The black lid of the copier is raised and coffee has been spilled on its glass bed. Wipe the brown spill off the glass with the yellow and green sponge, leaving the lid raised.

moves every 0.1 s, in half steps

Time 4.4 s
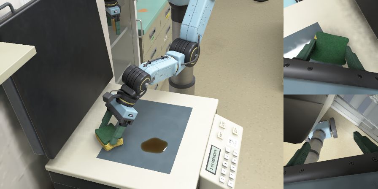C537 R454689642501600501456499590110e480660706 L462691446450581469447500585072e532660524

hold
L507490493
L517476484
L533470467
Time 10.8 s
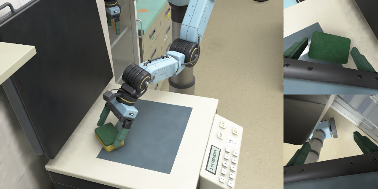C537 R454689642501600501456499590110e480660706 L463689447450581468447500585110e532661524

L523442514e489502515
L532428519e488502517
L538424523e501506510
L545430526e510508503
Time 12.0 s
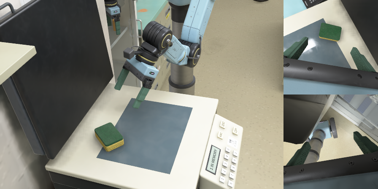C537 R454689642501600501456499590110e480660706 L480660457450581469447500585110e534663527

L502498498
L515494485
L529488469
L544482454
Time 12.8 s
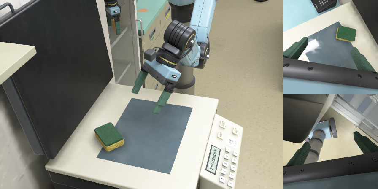C537 R454689642501600501456499590110e480660706 L496653442450581469447500585110e540657514

L531488467
L515492485
L506496495
hold
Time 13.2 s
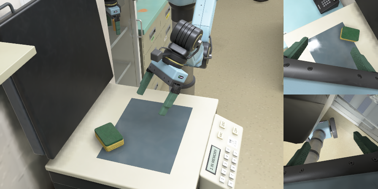C537 R454689642501600501456499590110e480660706 L500652438450581469447500585110e541655511

hold
hold
hold
hold
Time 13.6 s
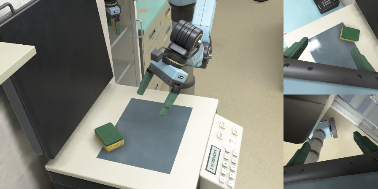C537 R454689642501600501456499590110e480660706 L500652438450581469447500585110e541655511

hold
hold
hold
hold
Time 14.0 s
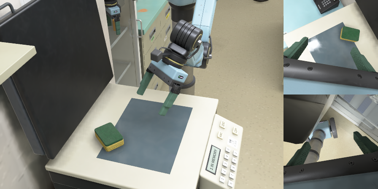C537 R454689642501600501456499590110e480660706 L500652438450581469447500585110e541655511

hold
hold
hold
hold
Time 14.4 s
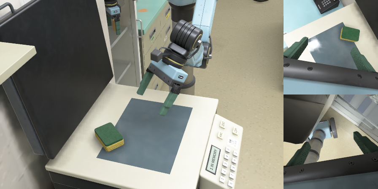C537 R454689642501600501456499590110e480660706 L500652438450581469447500585110e541655511

done
